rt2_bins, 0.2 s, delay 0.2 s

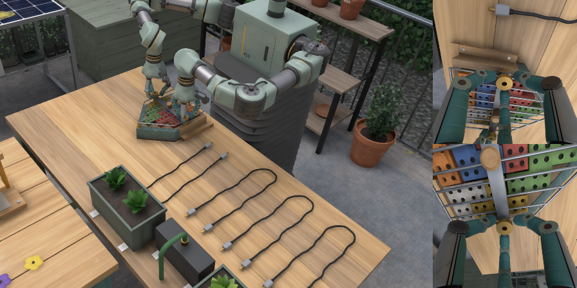R 427 -221 97, 0 0 -100, 77 -63 0, 33, tips 0 -25 147, 21 13 147, -21 12 146. L 427 -33 97, 1 0 -100, 75 66 1, 33, tips 0 25 146, 21 -12 147, -21 -13 147. Base. Camera 1223 887 1053, -55 -51 -67, -73 68 8

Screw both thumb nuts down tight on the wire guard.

0 128 128 128 128 128 183 213 128 130 128 126 127 128 130 127 128 128 128 128 127 127 182 214 128 126 128 126 129 128 130 129 128 128 128 128
